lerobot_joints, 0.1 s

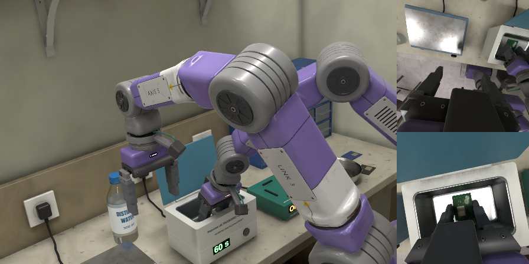R joints -60 54 -29 100 -22 24 59, 479 110 87, 44 0 -90, -1 -100 0, 47. L joints 11 10 4 97 -22 72 -1, 411 310 253, 0 0 -100, 0 -100 0, 91. Torso joints 190. Camera -298 701 709, 75 -55 -37, -62 -78 -9
{"right_j1.pos": -59.5, "right_j2.pos": 54.3, "right_j3.pos": -28.7, "right_j4.pos": 99.9, "right_j5.pos": -22.0, "right_j6.pos": 24.0, "right_j7.pos": 58.7, "right_grip.pos": 50, "left_j1.pos": 10.9, "left_j2.pos": 9.5, "left_j3.pos": 3.7, "left_j4.pos": 97.2, "left_j5.pos": -21.5, "left_j6.pos": 71.8, "left_j7.pos": -0.8, "left_grip.pos": 97, "t1.pos": 190.2}

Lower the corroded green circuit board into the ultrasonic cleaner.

{"right_j1.pos": -59.5, "right_j2.pos": 54.8, "right_j3.pos": -28.8, "right_j4.pos": 100.0, "right_j5.pos": -22.0, "right_j6.pos": 23.5, "right_j7.pos": 58.9, "right_grip.pos": 41, "left_j1.pos": 10.9, "left_j2.pos": 9.5, "left_j3.pos": 3.7, "left_j4.pos": 97.2, "left_j5.pos": -21.5, "left_j6.pos": 71.8, "left_j7.pos": -0.8, "left_grip.pos": 97, "t1.pos": 190.2}
